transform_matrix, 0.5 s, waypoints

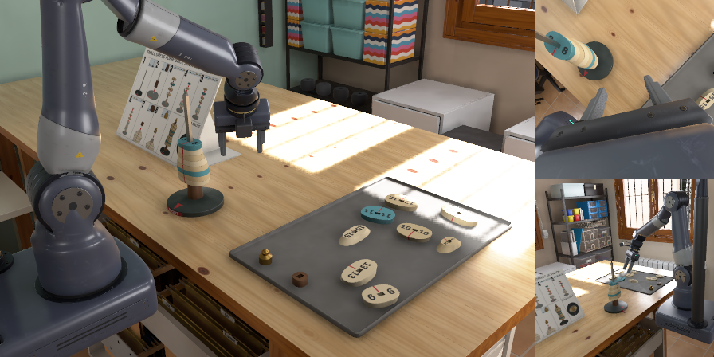R 454 16 188, 23 37 -90, 85 -53 0, 68. Base. Camera -228 -888 647, 58 69 -43, 76 -65 -3
matrix: 0.479 0.848 0.228 0.454 0.762 -0.530 0.372 0.016 0.436 -0.004 -0.900 0.188; gripper: 0.068
base: 0.000 0.000 0.000

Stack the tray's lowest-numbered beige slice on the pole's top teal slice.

matrix: 0.941 0.126 0.314 0.470 0.120 -0.992 0.038 -0.103 0.316 0.002 -0.949 0.168; gripper: 0.082
